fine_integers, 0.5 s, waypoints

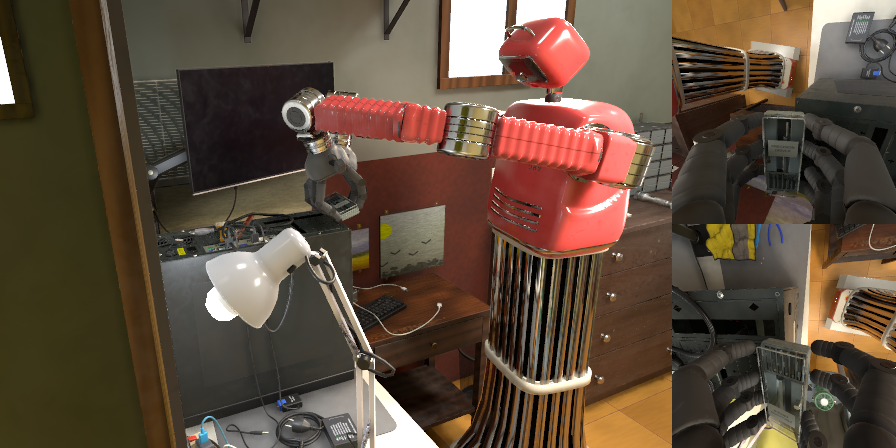R 571 -35 410, 15 9 -98, -98 -15 -16, 56, tips 19 -37 137, 18 35 134, -18 36 135, -18 -36 134. L 560 35 432, -35 -8 -93, 92 14 -36, 39, tips 18 27 146, 18 -28 146, -18 -28 146, -18 27 147. Camera 841 1113 758, -22 -92 -31, -97 24 -3
57061,-3459,40978,-22671,19262,-780,5642,1891,-3697,13702,1842,3545,13439,-1842,3631,13460,-1842,-3604,13442,56045,3489,43217,-18803,-21977,4336,3915,1844,2737,14601,1842,-2778,14624,-1842,-2801,14606,-1842,2731,14665

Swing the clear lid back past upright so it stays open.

57045,-3478,40948,-22679,19267,-775,12610,1869,-7353,14657,1842,7449,14689,-1842,7392,14670,-1842,-7398,14702,56066,3532,43297,-18793,-22005,4318,2428,1831,128,13593,1742,1200,12699,-1942,1193,12718,-1942,-964,13064
